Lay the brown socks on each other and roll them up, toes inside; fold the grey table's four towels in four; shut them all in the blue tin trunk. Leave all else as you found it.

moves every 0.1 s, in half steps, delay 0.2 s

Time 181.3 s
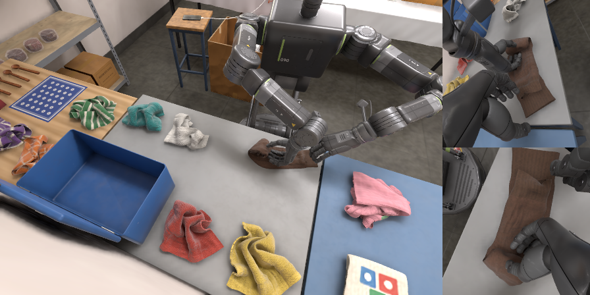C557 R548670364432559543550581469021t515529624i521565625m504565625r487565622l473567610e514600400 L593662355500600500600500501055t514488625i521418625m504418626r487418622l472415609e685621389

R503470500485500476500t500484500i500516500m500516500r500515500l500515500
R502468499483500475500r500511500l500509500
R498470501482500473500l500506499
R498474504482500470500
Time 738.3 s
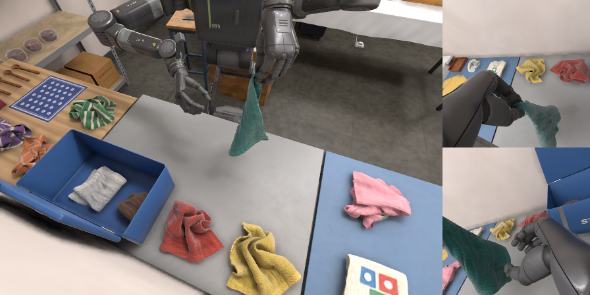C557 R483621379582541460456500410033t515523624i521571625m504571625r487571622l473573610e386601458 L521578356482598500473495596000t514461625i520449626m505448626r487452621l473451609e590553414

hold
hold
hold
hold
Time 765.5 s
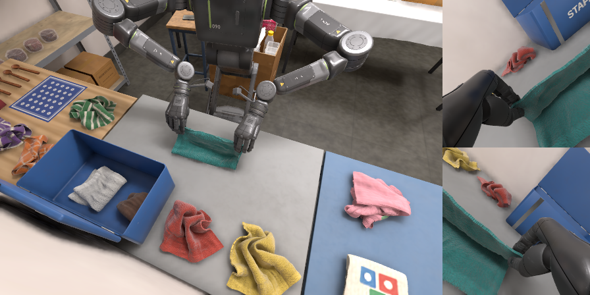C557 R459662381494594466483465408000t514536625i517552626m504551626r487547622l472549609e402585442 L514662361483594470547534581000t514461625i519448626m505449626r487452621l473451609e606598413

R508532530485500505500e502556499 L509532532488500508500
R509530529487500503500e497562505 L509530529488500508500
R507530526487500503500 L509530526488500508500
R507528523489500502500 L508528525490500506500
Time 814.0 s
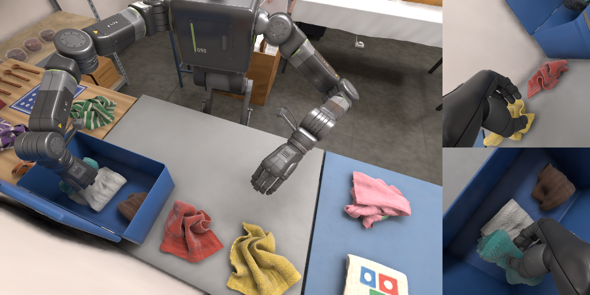C557 R382653328439575524570566473008t517535625i521559626m504558625r487553623l472553609e392586395 L527639317472593476570537561030t515476624i521430625m504431625r488430622l473429610e606630397

R517516496498500494500
R517518496496500493500
R517518496496500493500
R517518496496500493500
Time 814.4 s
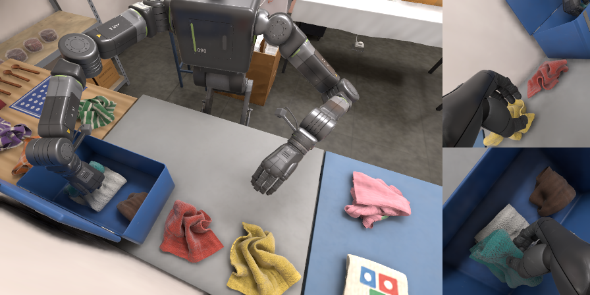C557 R386657326440576523571565472008t517535625i521559626m504558625r487553623l472553609e394588394 L527639317471593476570537561030t515476624i521430625m504431625r488430622l473429610e606630397

R515518495498500491500
R515516495498500491500
R513516497495500491500
R513516497495500491500
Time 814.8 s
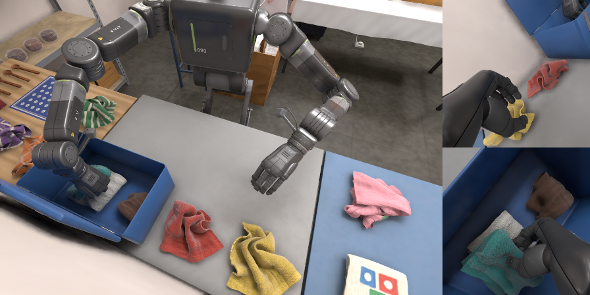C557 R390661325445580522575559471008t517535624i521559626m504558625r487553623l472553609e396592393 L527639317472593476570537561030t515476624i521430625m504431625r488430622l473429610e606630397

R509514498496500493500
R507510499498500494500
R506506500499500496500
hold
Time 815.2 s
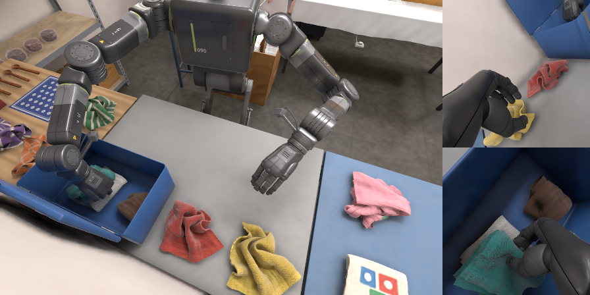C557 R392665324449584520578555470008t517535624i521559626m504558625r487553623l472553609e396594393 L527639317471593476570537561030t515476624i521430625m504431625r488430622l473429610e606630397

R501500502499500498500
R500498503
hold
hold
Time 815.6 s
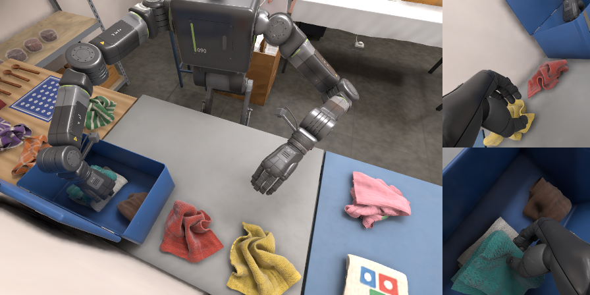C557 R393666323451585519579553469008t517536624i521560626m504558625r487553623l472553609e396594393 L527639317471593476570537561030t515476624i521430625m504431625r488430622l473429610e606630397

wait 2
R500498503497500497500
R501498502498500494500t500524490i499485494m500494497r500500499l500502500
R501496502497500490500t499510496i500494497m500499498r500505499l500507500
R503496500495500485500t498501499i500499499m500501499r501506499l500507500
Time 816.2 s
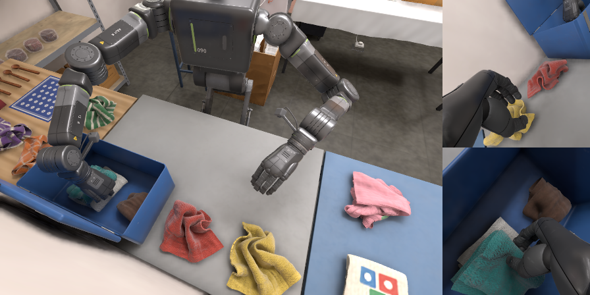C557 R393666323451585519579552469008t517536624i521560626m504558625r487553623l472553609e395594393 L527639317471593476570537561030t515476624i521430625m504431625r488430622l473429610e606630397

R501496502493500482500t498492500i500505499m500506500r501508499l500509500
R501498502493500482500t497486500i500511499m500512500r501511499l500511500
R503498500493500482500t498486499i500512499m500514499r500513500l500509500
R503498500493500482500t498489499i500507500m500507500l500509500
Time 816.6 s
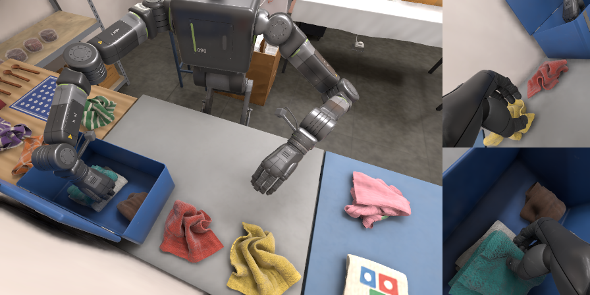C557 R394666323459590516584544468016t517532624i521563626m504562625r488560621l472561609e393595395 L527639317471593476570537561030t515476624i521430625m504431625r488430622l473429610e606630397

R503498500493500482500t500498500i500501500m500501500r500504501
R501498502493500482500t500498501i500502501m500502501r500505500l500508500
R504496502493500482500t501495501i500507501m500507500r500508500l501510500
R503496500493500482500i500507500
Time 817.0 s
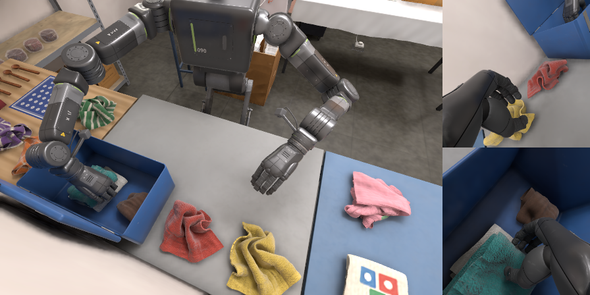C557 R395666322470595512588532466040t514518624i521573625m504573625r488572622l472573609e390597397 L527639317471593476570537561030t515476624i521430625m504431625r488430622l473429610e606630397

R504496502494500484500
R503496500494500484500t500499500m500501500l500501500
R501494502493500485500
R501494502493500485500
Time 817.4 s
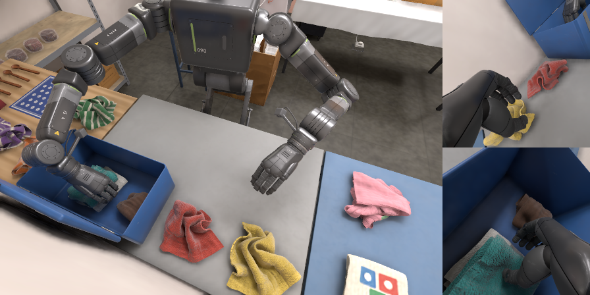C557 R396666322482598507592519465051t515514625i521580625m504580625r488580622l473583609e388599399 L527639317472593476570537561030t515476624i521430625m504431625r488430622l473429610e606630397

R501494502494500484500
R503490500495500485500
R503484500497500490500
R501478502496500493500
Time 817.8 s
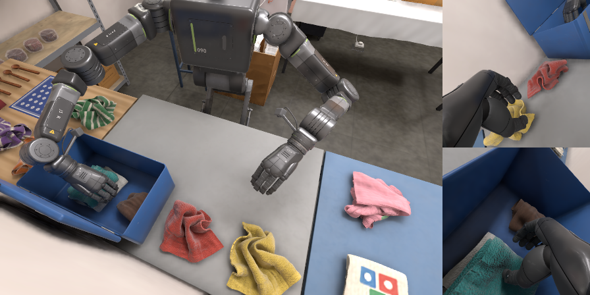C557 R397665322494600503593506464052t515513625i521580625m504580625r488580622l473583609e386601400 L527639317472593476570537561030t515476624i521430625m504431625r488430622l473429610e606630397

R498474504
R498470504497500497500
R498468504
R500470503500500497500
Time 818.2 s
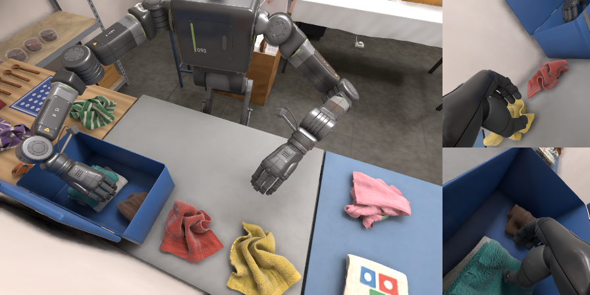C557 R397661322499600501593502464052t515513625i521580625m504580625r488580622l473583609e384600402 L527639317471593476570537561030t515476624i521430625m504431625r488430622l473429610e606630397

R500472503500500497500
R498472501499500496500
R497476503
R497484503
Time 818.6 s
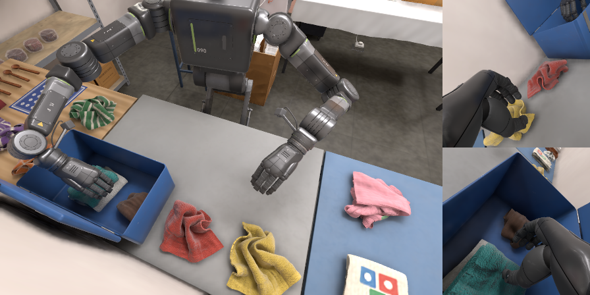C557 R398656322500600500593500464052t515513625i521580625m504580625r488580622l473583609e384598402 L527639317472593476570537561030t515476624i521430625m504431625r488430622l473429610e606630397

R500492503
hold
R500498503
hold
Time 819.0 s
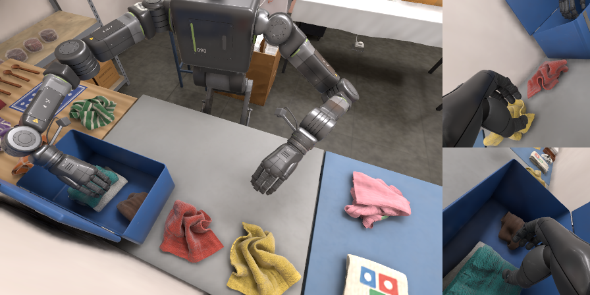C557 R397653322502600500593498464052t515513625i521580625m504580625r488580622l473583609e383597402 L527639317472593476570537561030t515476624i521430625m504431625r488430622l473429610e606630397

hold
R495490504500504500500e495488504
R492480507501506502500
R487462509500510503500
R482452513501514504500
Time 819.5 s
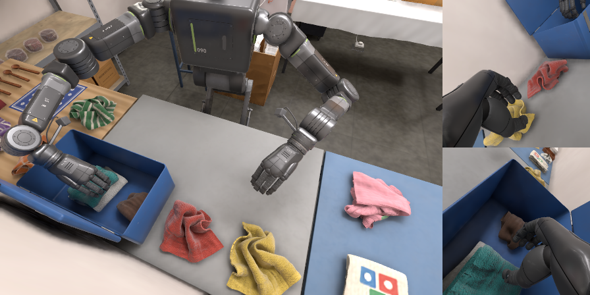C557 R396651322501600500593499462052t515513625i521580625m504580625r488580622l473583609e382595403 L527639317472593476570537561030t515476624i521430625m504431625r488430622l473429610e606630397

R476442515502518506500
R476436515504518505500
R476434515504518505500
R476434515504518505500
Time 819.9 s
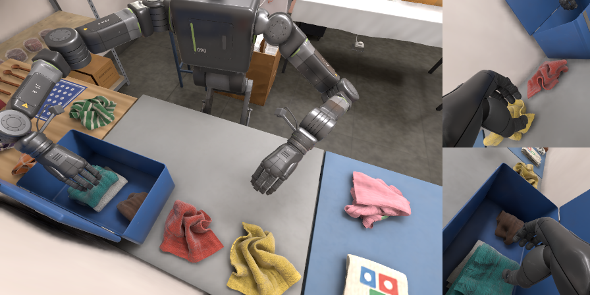C557 R393642324498600501588502453052t515513625i521580625m504580625r488580622l473583609e378590407 L527639317472593476570537561030t515476624i521430625m504431625r488430622l473429610e606630397

R476438515502518506500
R478444514502518506500
R484458512503514503500
R489470509503508503500
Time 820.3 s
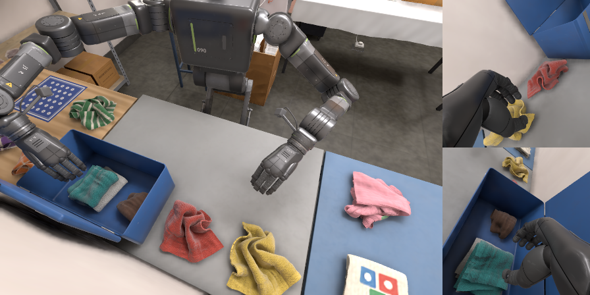C557 R388629327495600504582507443052t515513625i521580625m504580625r488580622l473583609e374583412 L527639317472593476570537561030t515476624i521430625m504431625r488430622l473429610e606630397

hold
R500494503
hold
hold
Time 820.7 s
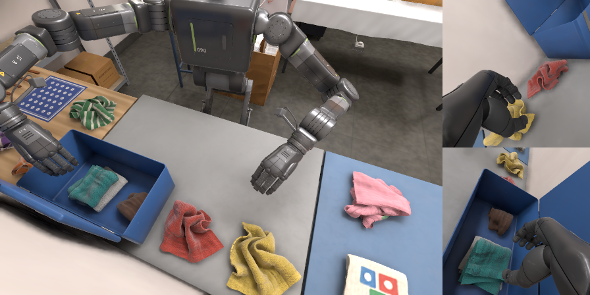C557 R386625328493600506578509439052t515513625i521580625m504580625r488580622l473583609e373579414 L527639317472593476570537561030t515476624i521430625m504431625r488430622l473429610e606630397

L500496503
L494494502500502503500
L484490503498504507500
L471484504498508513500e495502494
L461478504497510518500e494500490
L453470504498512525500e492500488
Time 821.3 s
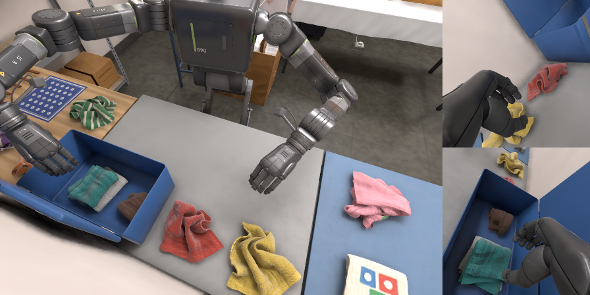C557 R386625328493600506578509439052t515513625i521580625m504580625r488580622l473583609e373579414 L525638317468592476570540559030t515476624i521430625m504431625r488430622l473429610e606631397

L446464504496514532500e488504486
L440452504494514536500e486504483
L436444502496512541500e480504480
R500496503 L438434498497510545500e478504477
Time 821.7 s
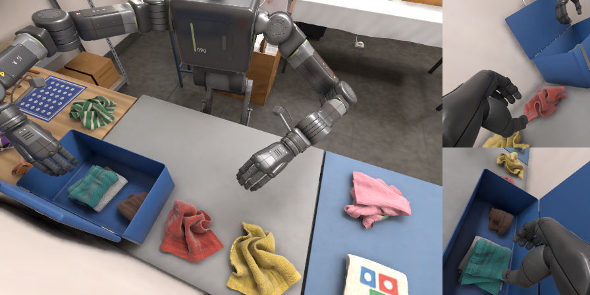C557 R386625328493600506578509439052t515513625i521580625m504580625r488580622l473583609e373579414 L514632317450583478566554552030t515476624i521430625m504431625r488430622l473429610e604631394

L438428493498506549500e476502476
L444424485500502552500e477502473
L452420475502496554500e472500471
L463426466506490553500e471500469
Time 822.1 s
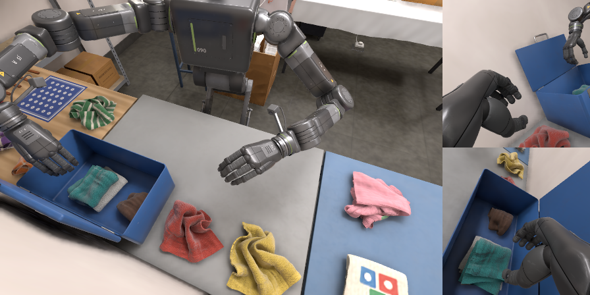C557 R386625328493600506578509439052t515513625i521580625m504580625r488580622l473583609e373579414 L500618316425563480549574547030t515476624i521430625m504431625r488430622l473429610e600631390

L469432455512484551500e468498469
L476446444516478547500e467496468
L481460435522472541500
L486482428532468534500
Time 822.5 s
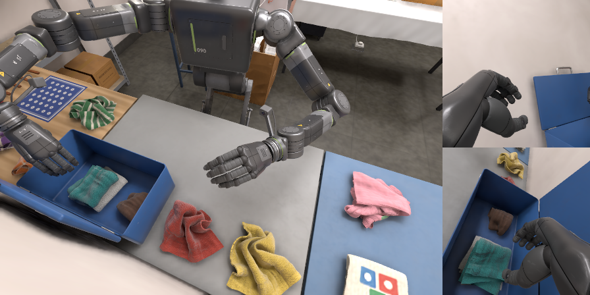C557 R386624328493600506578509439052t515513625i521580625m504580625r488580622l473583609e373579414 L492601306408530474512583555030t515476624i521430625m504431625r488430622l473429610e593630382

L480500428536466527500e459490464
L462516440541466523500e440504464
L432532467547470518500e420520466
L411546489550476509500e412518468
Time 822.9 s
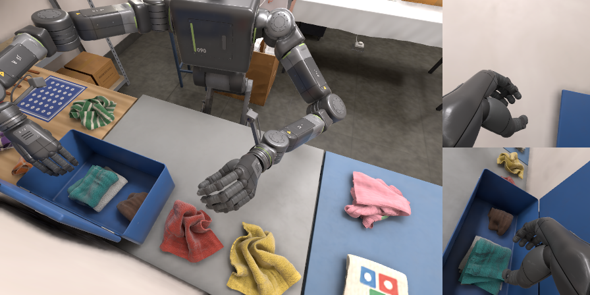C557 R386625328493600506578509439052t515513625i521580625m504580625r488580622l473583609e373579414 L488600292410520460484570570030t515476624i521430625m504431625r488430622l473429610e587628376

L412564499550480491500e422496464
L442580497549482468500
L475590495548484451500e472438458
L506590498544486444500e486428462
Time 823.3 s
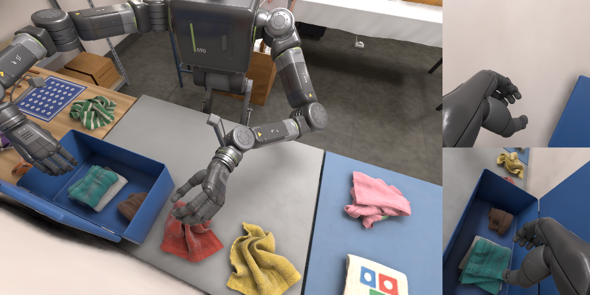C557 R385625328493600506578509439052t515513625i521580625m504580625r488580622l473583609e373579414 L471614288419539455471540587030t515476624i521430625m504431625r488430622l473429610e569628367

L525586505540488442500e488428468
L540578513540490442500e491432474
L551566519538490443500e490436477
R501498502 L559556523535490446500e491440481
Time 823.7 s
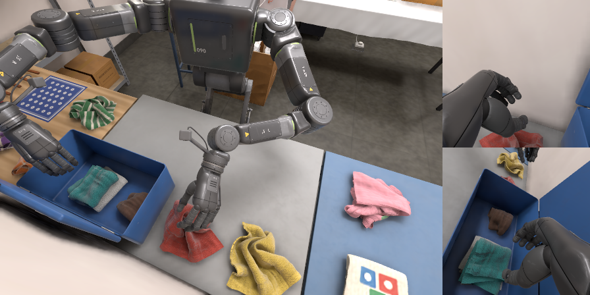C557 R385625328493600506578509439052t515513625i521580625m504580625r488580622l473583609e373579414 L474632289442574464475526593030t515476624i521430625m504431625r488430622l473429610e567618362

L563544525534492450500e493444485
L562530526530494455500e494450490
L559520526527494461500e492456491
L554512522522494468500e495464494
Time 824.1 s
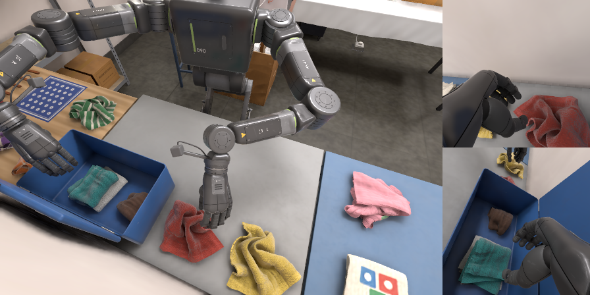C557 R385625328493600506578509439052t515513625i521580625m504580625r488580622l473583609e373579414 L487644294475595483476511596030t515476624i521430625m504431625r488430622l473429610e566606358

L543506519518496474500e496472495
L531502515514496483500e495480497
L522500510509498489500e496488498
L512498505e496494498
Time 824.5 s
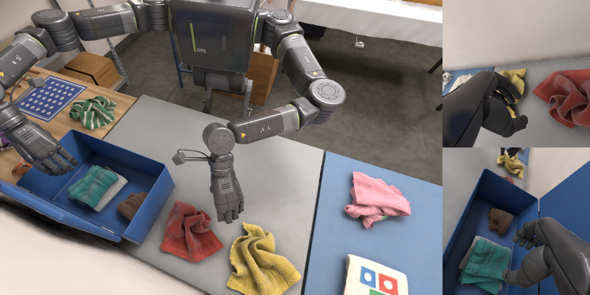C557 R385625328493600506578509439052t515513625i521580625m504580625r488580622l473583609e373579414 L497647299496600497474502596030t515476624i521430625m504431625r488430622l473429610e566598357

L505500503500500497500
hold
L500498503500500500500
hold
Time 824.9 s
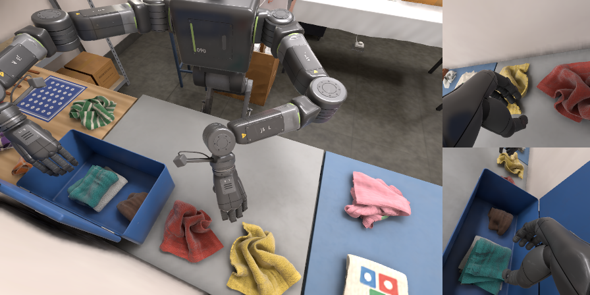C557 R385625328493600506578509439052t515513625i521580625m504580625r488580622l473583609e373579414 L499647300500600500473500596030t515476624i521430625m504431625r488430622l473429610e566596357

L500498500r500499500l500499500
L500504494500496500500
L498512486501492502500
L493524474501488502500
L490534464501484502500
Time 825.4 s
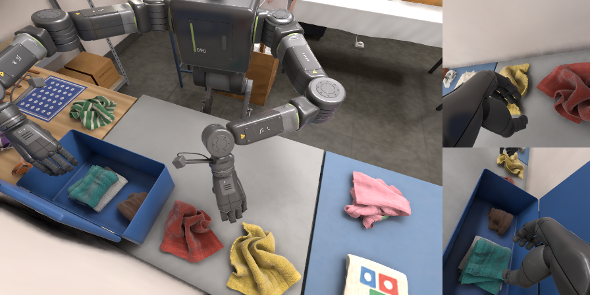C557 R385625328493600506578509439052t515513625i521580625m504580625r488580622l473583609e373579414 L499648299500600500471500596030t515476624i521430625m504431625r488429622l473428610e565597356

L488540458501480502500
L488544452501478502500
L488544452501476502500
L488544452501476502500
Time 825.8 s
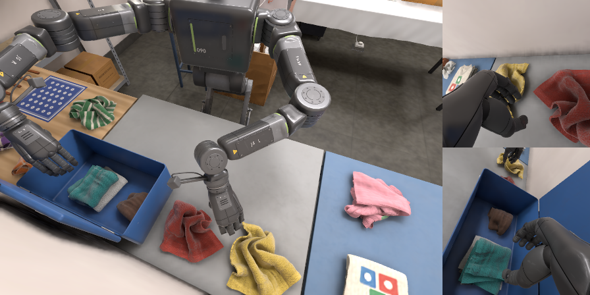C557 R385625328493600506578509439052t515513625i521580625m504580625r488580622l473583609e373579414 L497655291499600502460498592030t515476624i521430625m504431625r488429622l473428610e557600355

L488542455501478502500
L489536459500482500500
L494524471500486500500
L498516483500490500500
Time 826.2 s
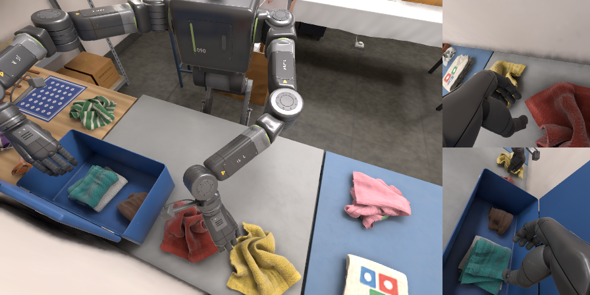C557 R385625328493600506578509439052t515513625i521580625m504580625r488580622l473583609e373579414 L494664281498600504446496584030t515476624i521430625m504431625r488429622l473428610e541605356

L501506492498496501500
hold
hold
hold
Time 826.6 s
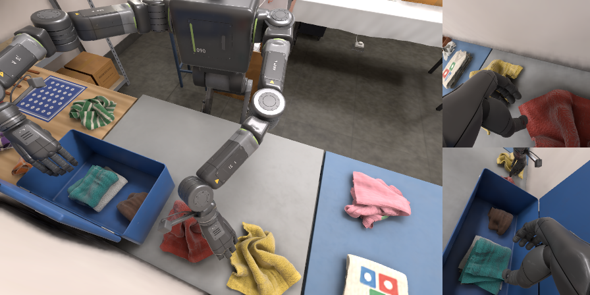C557 R385625328493600506578509439052t515513625i521580625m504580625r488580622l473583609e373579414 L493668277497600504441496581030t515476624i521430625m504431625r488429622l473428610e530606357

hold
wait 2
L505496503
hold
hold
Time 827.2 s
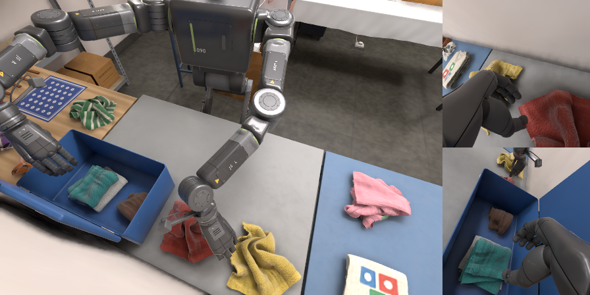C557 R385625328493600506578509439052t515513625i521580625m504580625r488580622l473583609e373579414 L493668277497600503442496581030t515476624i521430625m504431625r488429622l473428610e530606357

L504498502
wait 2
L503500503
L503504503
L501510502
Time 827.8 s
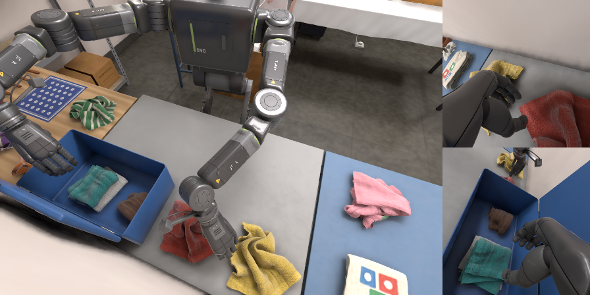C557 R385625328493600506578509439052t515513625i521580625m504580625r488580622l473583609e373579414 L493668277497600503442496581030t515476624i521430625m504431625r488429622l473428610e531606357

L503514500
L503518500
L501520502
L500522500
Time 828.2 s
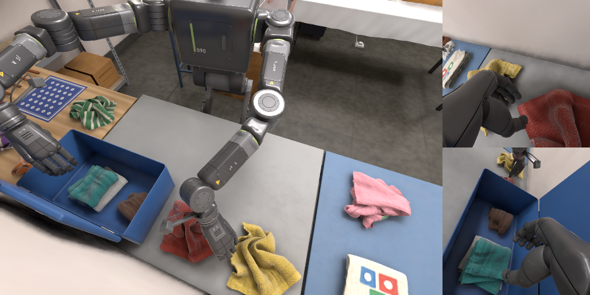C557 R385625328493600506578509439052t515513625i521580625m504580625r488580622l473583609e373579414 L494670277497600503441496581030t515476624i521430625m504431625r488429622l473428610e530607358

L502520499
L503516500
L501512502
L503506503
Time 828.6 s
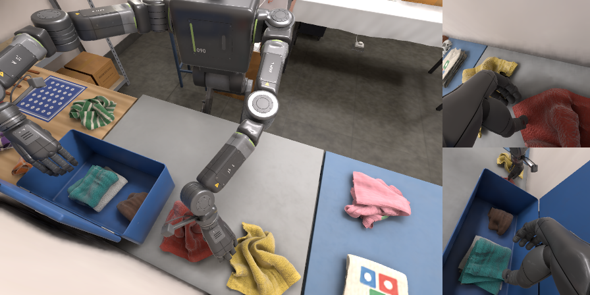C557 R385625328493600506578509439052t515513625i521580625m504580625r488580622l473583609e373579414 L493675276497600503442496581030t515476624i521430625m504431625r488429622l473428610e527609359

hold
Lt500501500
hold
hold
